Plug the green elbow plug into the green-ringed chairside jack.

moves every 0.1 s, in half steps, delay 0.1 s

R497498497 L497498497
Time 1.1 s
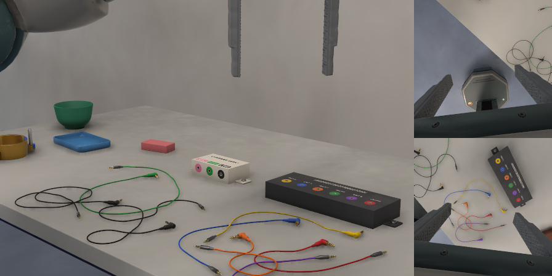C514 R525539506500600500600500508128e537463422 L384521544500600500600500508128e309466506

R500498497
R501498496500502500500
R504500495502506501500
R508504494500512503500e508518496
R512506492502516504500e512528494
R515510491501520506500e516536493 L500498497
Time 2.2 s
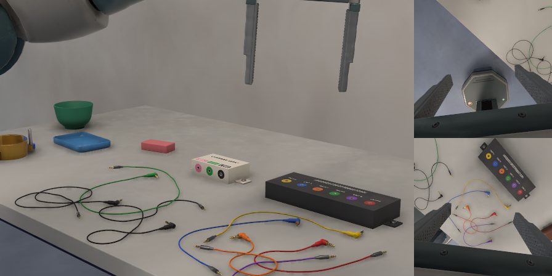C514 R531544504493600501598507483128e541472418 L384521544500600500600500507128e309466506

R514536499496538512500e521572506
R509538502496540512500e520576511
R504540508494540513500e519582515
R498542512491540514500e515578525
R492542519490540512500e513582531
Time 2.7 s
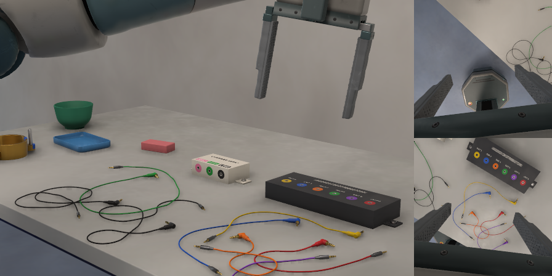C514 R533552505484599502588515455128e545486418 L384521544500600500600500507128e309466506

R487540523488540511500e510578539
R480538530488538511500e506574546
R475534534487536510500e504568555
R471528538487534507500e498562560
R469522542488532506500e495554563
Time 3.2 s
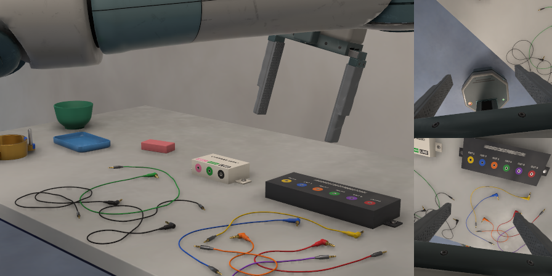C514 R530561511475597499570517431128e546502425 L384521544500600500600500507128e309466506

R467516543486530504500e493548566
R466512545487528503500e489538568 Le506502502
R466506545487526500500e489532571
R465500546488524498500e487522570
R466492545487522497500e484514570
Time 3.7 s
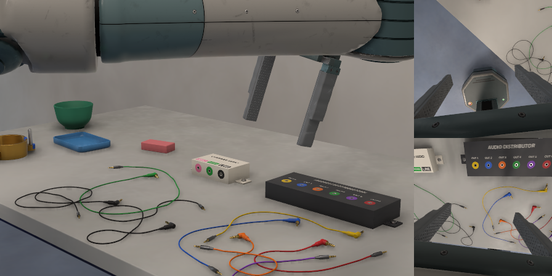C514 R524564521472596495554511416128e545511438 L384521544500600500600500507128e309466506

R469490542490520497500e484508564
R473488537491518495500e485504557
R476486532494516495500e485502550
R480484528494514495500e486498545
R482486522494510495500e487496538
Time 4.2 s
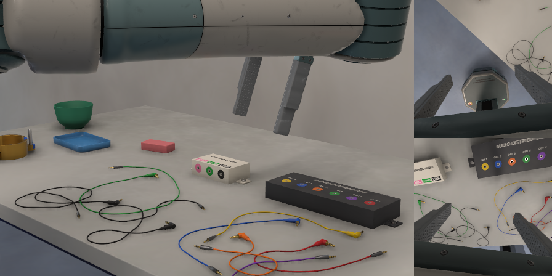C514 R518562529474596492542504409128e542512450 L384521544500600500600500508128e309466506

R486488517497508495500
R487490513498506496500
R492492506
hold
R497496500500502500500
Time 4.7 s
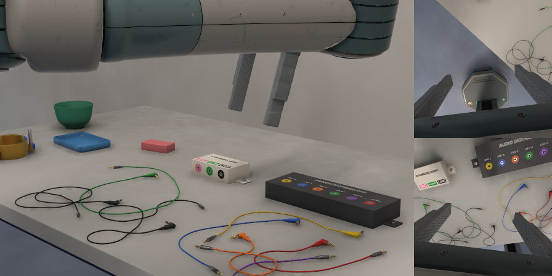C514 R516561533476597491537500407128e540512455 L384521544500600500600500507128e309466506

hold
hold
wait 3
R497494495
hold
hold
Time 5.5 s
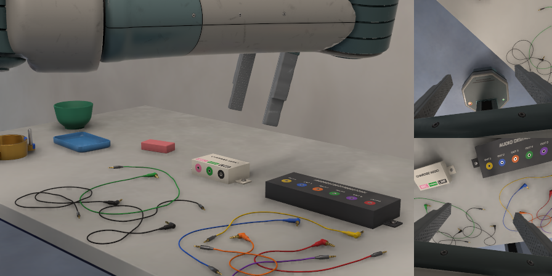C514 R516560533476597491536500407128e540512456 L384521544500600500600500507128e309466506

hold
hold
R477504512500500500487
R455514530500500500465
R426526550
R406534565500500500476
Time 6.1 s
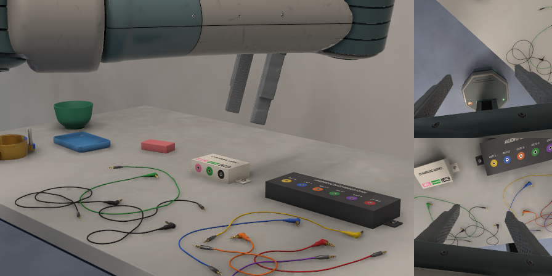C514 R510562537476597490536500407093e538513460 L384521544500600500600500508128e309466506

R394542573
R388546577501500498478
R388550577e443524593
R390552575501500498489e438526589
R394558573e434528588
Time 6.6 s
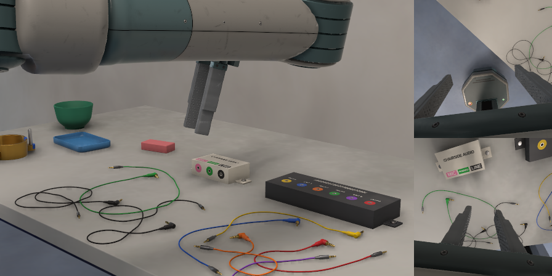C514 R487573553476597490537499407036e527518479 L384521544500600500600500507128e309466506

R398564572e430532583
R409570565
R422572555
R445568535
R465558521
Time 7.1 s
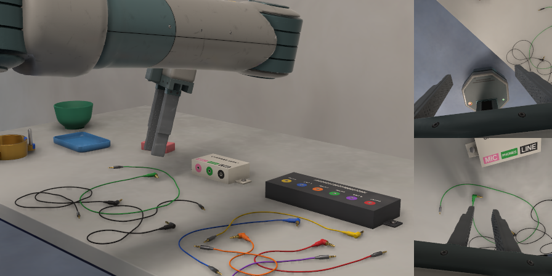C514 R470586566476597490537499407036e516523491 L384521545500600500600500507128e309466506

R484536507
R493516502
hold
hold
hold
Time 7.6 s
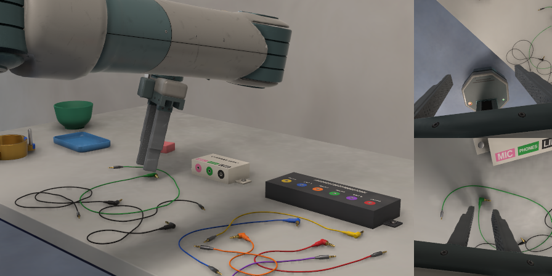C514 R467592568476597490537500407036e513527494 L384521544500600500600500507128e309466506

R496504505500500500482
R495512509
R494518511
R495522506502498501500
R496516502
R497510500
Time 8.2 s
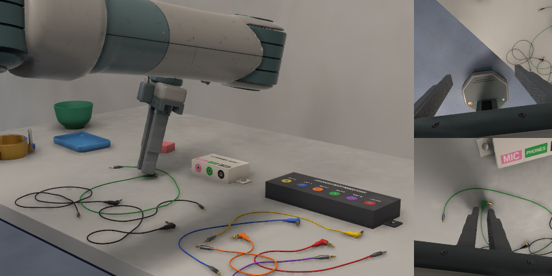C514 R467595569476597490537500407018e511529495 L384521545500600500600500508128e309466506

hold
R498500499
hold
R500498497500500500482
hold
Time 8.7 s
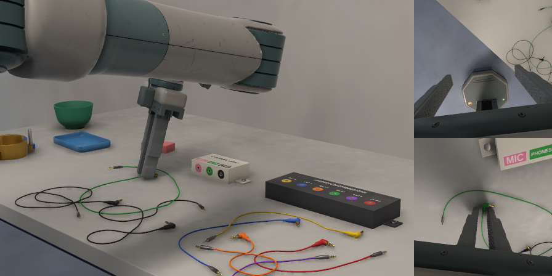C514 R467597570476597491537500407007e511529495 L384521544500600500600500507128e309466506

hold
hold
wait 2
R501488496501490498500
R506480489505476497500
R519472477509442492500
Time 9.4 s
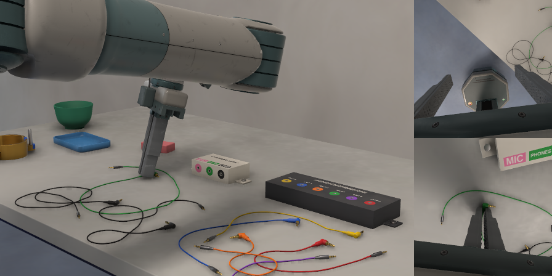C514 R467597569476597490540501408006e511529495 L384521544500600500600500507128e309466506

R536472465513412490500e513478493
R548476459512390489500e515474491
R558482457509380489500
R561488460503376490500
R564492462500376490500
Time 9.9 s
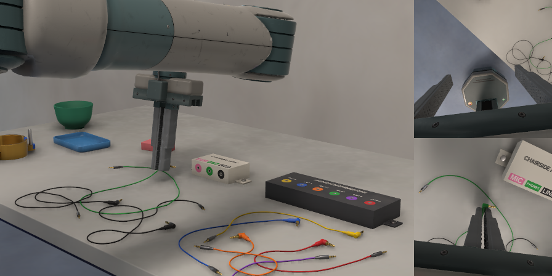C514 R476592563491599487589502454006e515525493 L384521544500600500600500508128e309466506

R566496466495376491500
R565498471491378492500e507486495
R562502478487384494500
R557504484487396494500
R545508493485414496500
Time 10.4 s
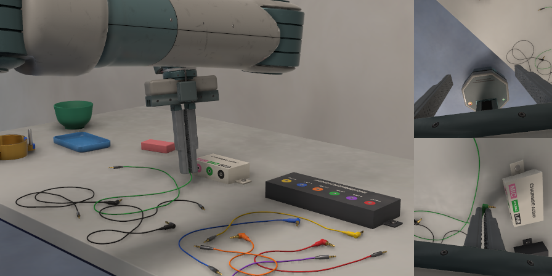C514 R490592557510598483592498540006e517522490 L384521544500600500600500507128e309466506

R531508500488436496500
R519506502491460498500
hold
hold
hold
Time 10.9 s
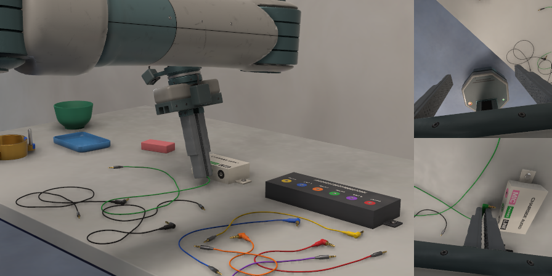C514 R495594557518596481571501570006e517522491 L384521545500600500600500507128e309466506

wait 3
R498500499503498500500
R499504502504496501500
R503504505
R508500506
R509498508
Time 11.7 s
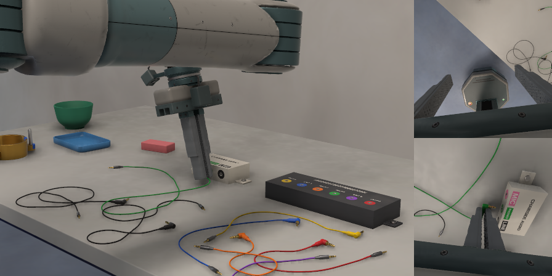C514 R496595558518597483570500572006e517522491 L384521544500600500600500507128e309466506

R508498506503500500500
R506496508
R508496506
R508496506
R505498507
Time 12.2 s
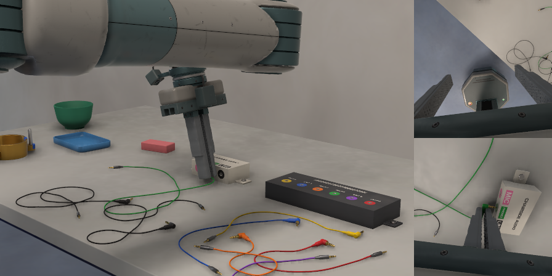C514 R498595559518597484570499572006e517522491 L384521544500600500600500507128e309466506

R506496508
R506496508
hold
hold
hold
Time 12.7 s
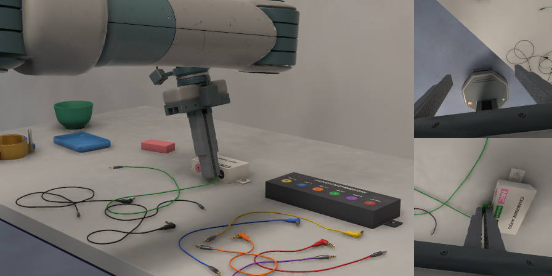C514 R499595560518597483570500572006e516522492 L384521544500600500600500508128e309466506

R498496499501500498510
R497496497501500498505
R502496501
hold
R498498499
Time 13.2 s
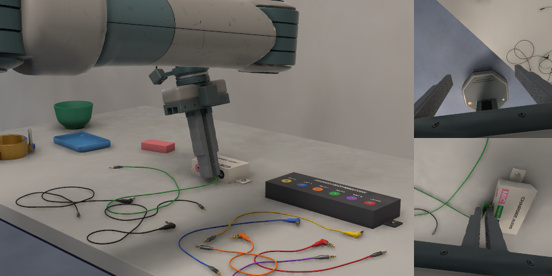C514 R499595560518597483570500571010e516522492 L384521544500600500600500508128e309466506

hold
hold
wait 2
R500488497
R499478494
R496472492
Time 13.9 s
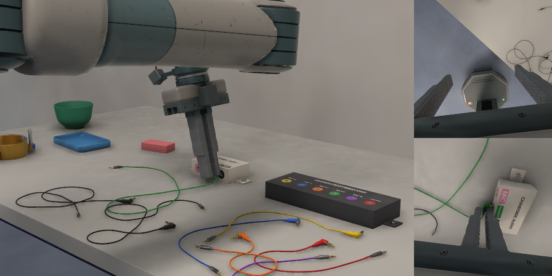C514 R499595560518597483570499571010e516522491 L384521544500600500600500507128e309466506

R489474488500500500490
R477486487
R468500489
R467512496e486504514
R472518503
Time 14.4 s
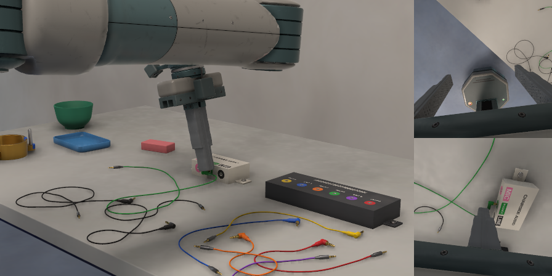C514 R496592558518597483570499571000e517521491 L384521544500600500600500507128e309466506

R485514509
R498510509
R505504509
R510500510
R511496512
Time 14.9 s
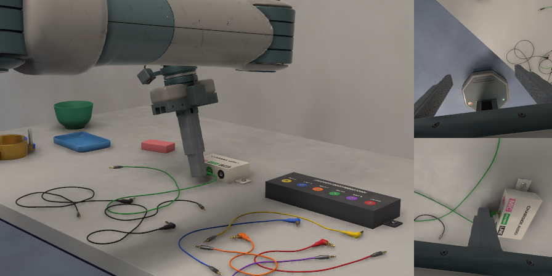C514 R494595560518597483570500571000e515522493 L384521544500600500600500508128e309466506

R513496513
R514496514
R514496514
R514496514
L498500499
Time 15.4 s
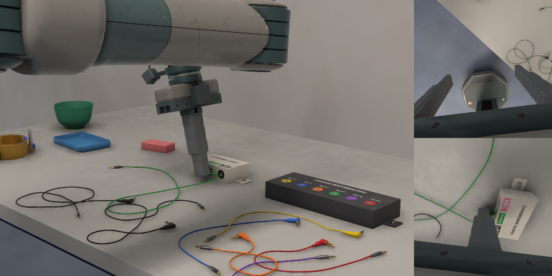C514 R495595562517597482570501571000e513522494 L384521544500600500600500508128e309466506

hold
hold
hold
hold
R497494497
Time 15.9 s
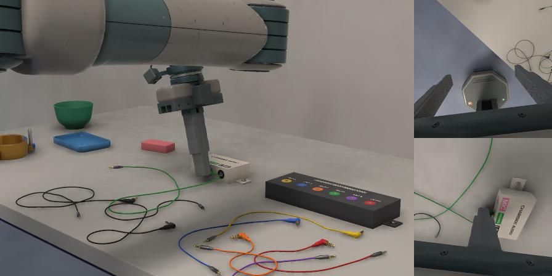C514 R495595562516597481570502571000e513522494 L384521544500600500600500507128e309466506

R486488489
R475470477
R465448467504500498525 L498496496
R463422463
R465402464500500500540e509460495
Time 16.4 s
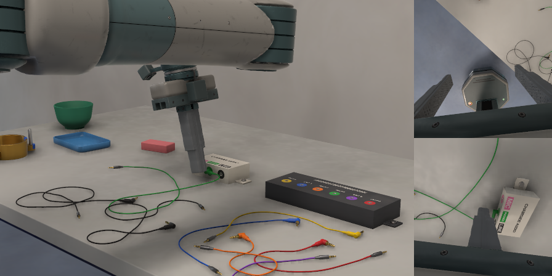C514 R492590559518597484570499571000e517520492 L384521545500600500600500507128e309466506

R468394469500500500540e506444499
R475396474497500500540e503430503 L498500499
R480416481497500500533e499432504 Le507506503
R486436486e495444506
R492462491e495464503 Le504504501
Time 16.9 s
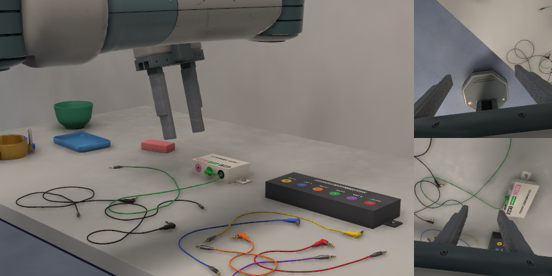C514 R487572554518597484570499572070e518509491 L384521544500600500600500508128e309466506

R497480495500500500500
R498494496
hold
hold
hold
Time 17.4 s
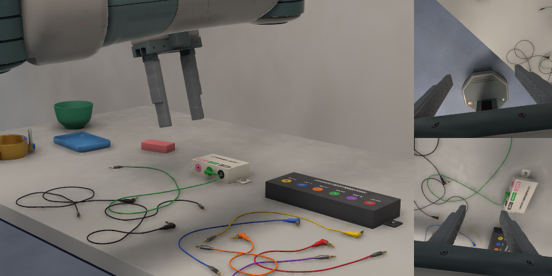C514 R486567553518597484570499571070e518505491 L384521544500600500600500508128e309466506

hold
hold
hold
hold
hold
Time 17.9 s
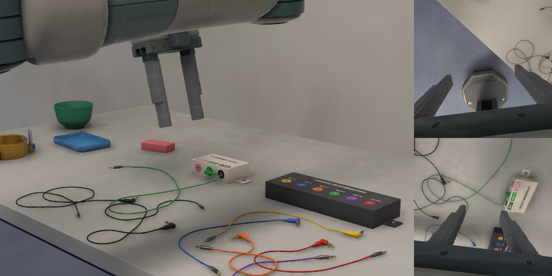C514 R486567553518597484570499571070e518504491 L384521544500600500600500507128e309466506

hold
hold
hold
hold
hold
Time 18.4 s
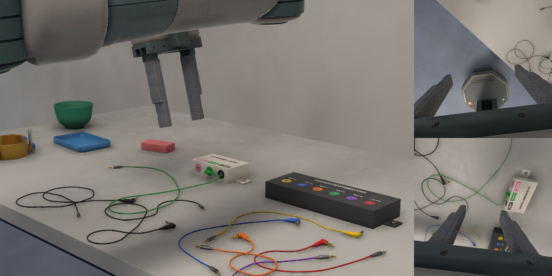C514 R486567553518597484570499572070e518504491 L384521544500600500600500507128e309466506

done
